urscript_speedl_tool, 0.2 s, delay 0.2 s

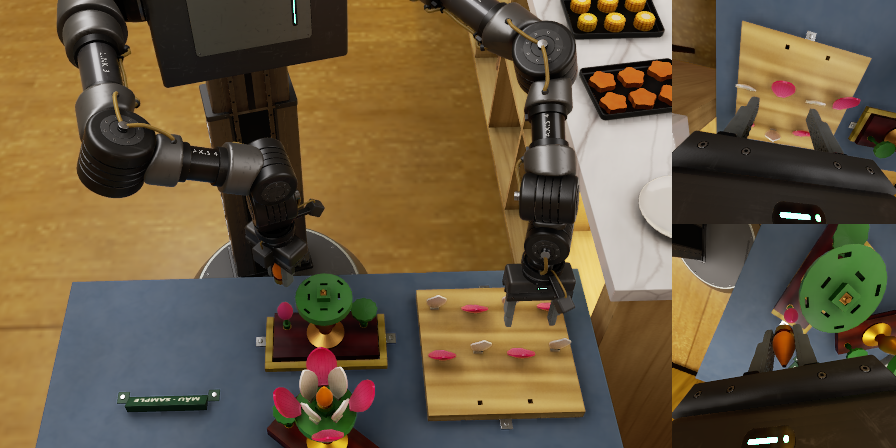R -125 1224 871, 0 100 1, 75 1 -66, 26. L 323 1238 780, 0 99 -12, -100 0 -2, 67. Base. Camera 1382, -1 78 63, 100 2 0

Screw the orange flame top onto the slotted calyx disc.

speedl(in_tool([-0.001, 0.153, -0.048, 0.02, 0.01, -1.29]), a=5) # right
rq_move(209) # right
speedl(in_tool([0.000, 0.000, 0.000, 0.00, 0.00, 0.00]), a=5) # left
rq_move(100) # left
set_base([0.000, 0.000, 0.00])
